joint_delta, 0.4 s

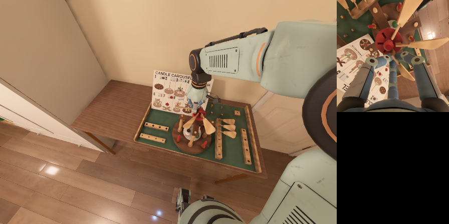R joints -27 14 99 -8 62 -90, 419 187 298, 1 -8 -100, -51 86 -7, 1, tips 0 -6 147, 11 7 146, -6 4 146. Torso joints 282. Base. Camera 43 228 744, 57 15 -81, 25 -97 0

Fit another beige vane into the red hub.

R503495511502484507499t500507496i491494495m509495495 B500500500
